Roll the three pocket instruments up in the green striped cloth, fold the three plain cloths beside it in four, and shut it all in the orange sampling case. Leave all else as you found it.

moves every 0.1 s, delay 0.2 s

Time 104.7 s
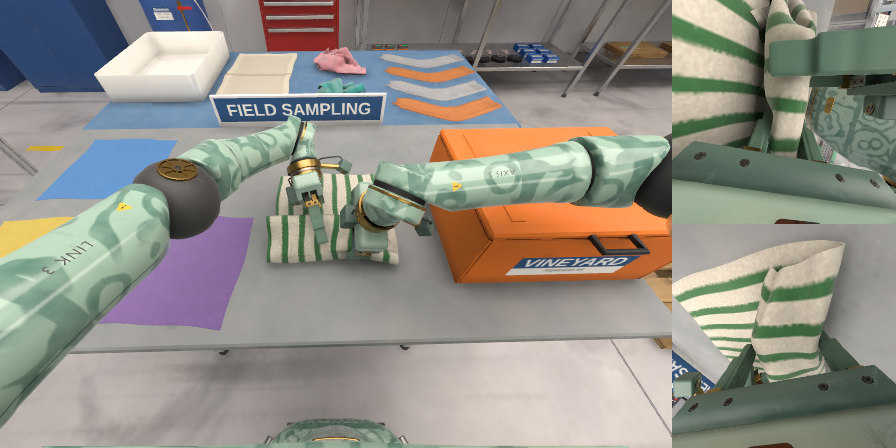C551 R508609329476590536500537407079e592544300 L495609323525556421501418443030e455556303 E500552

hold
hold
R500499499500500500495
hold
R500500499501500500495
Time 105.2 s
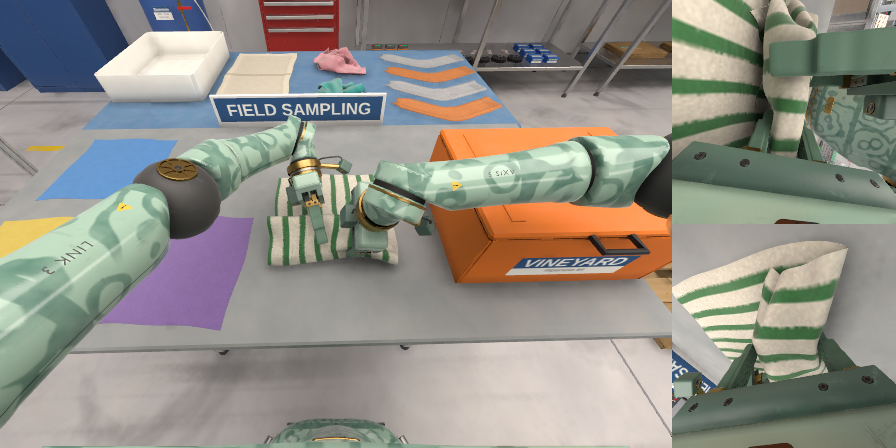C551 R508609329476590536500537407074e592544300 L495609323525556421501418443030e455556303 E500552

hold
R500500500500500500495
R500499500
R500499500500500500495
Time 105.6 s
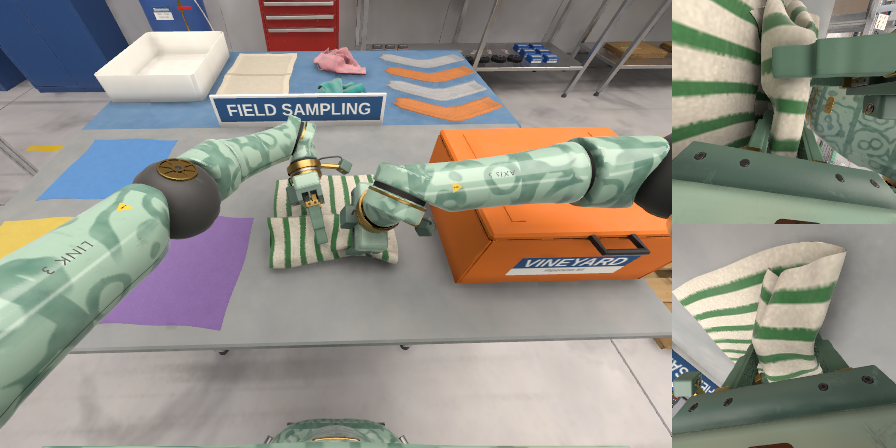C551 R508609329476590537500538407069e592544300 L495609323525556421501418443030e455556303 E500552

hold
R500500499500500500495
hold
R500499499500500500495
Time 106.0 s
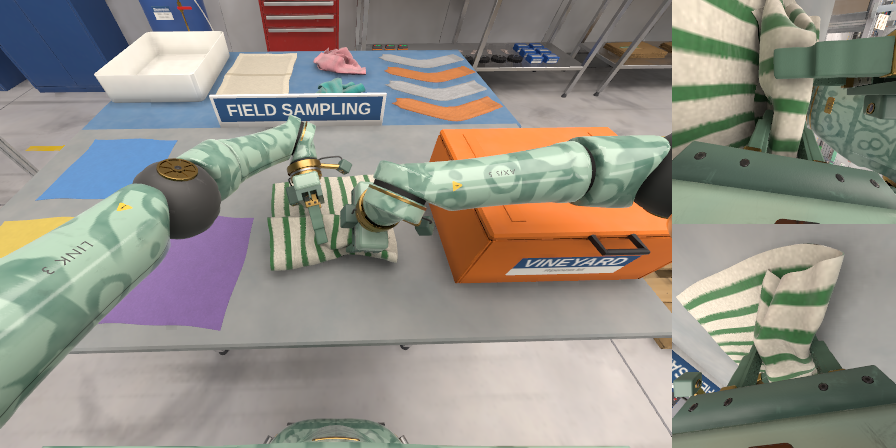C551 R508609329476590536501537407055e592544300 L495609323525556421501418443030e455556303 E500552

L500499499
R499500500500500500495
hold
R500500499500500500495
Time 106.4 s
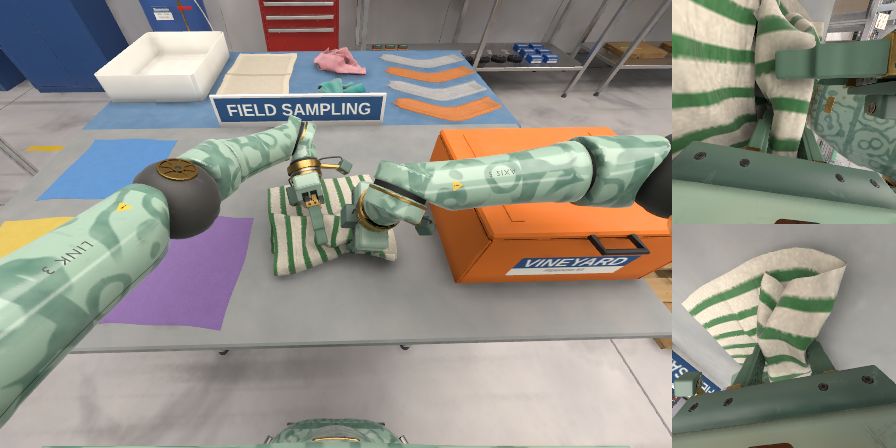C551 R508609329476590536500537407047e592544300 L495609323524556421501418443030e455556303 E500552

hold
hold
hold
R500500499500500500495
